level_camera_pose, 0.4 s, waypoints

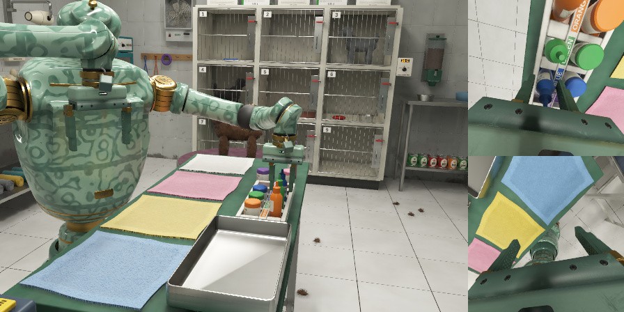R -286 193 880, 0 100 0, -75 0 -66, 110. L 145 364 1124, 0 100 -2, -98 0 22, 43. Base. Camera 430, 1 24 97, 100 -3 0
R428548470500600500425500434110 L536591531500600498402500522043 B500500500

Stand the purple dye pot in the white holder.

L536576533500600498403500523047
